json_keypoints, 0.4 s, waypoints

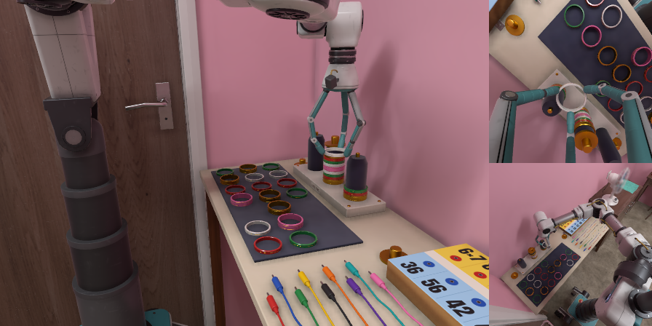R 592 -114 157, -1 0 -100, -28 96 0, 53, tips 0 -31 199, 29 17 199, -29 17 199. Base. Camera 170 -869 416, 23 92 -32, 97 -25 -4
{"arm": {"points": [593.0, -113.6, 276.7, 602.1, -148.6, 156.6, 582.0, -78.9, 156.7], "thumb": [0.0, -30.7, 198.9], "index": [29.4, 17.2, 199.1], "middle": [-28.6, 16.8, 199.0]}, "base": [0.0, 0.0, 0.000]}

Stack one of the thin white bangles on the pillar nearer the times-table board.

{"arm": {"points": [647.7, -119.7, 285.0, 655.4, -147.7, 165.0, 640.1, -91.8, 165.0], "thumb": [0.0, -19.2, 196.7], "index": [12.9, 7.7, 194.8], "middle": [-12.9, 8.3, 195.0]}, "base": [0.0, -0.1, 0.000]}
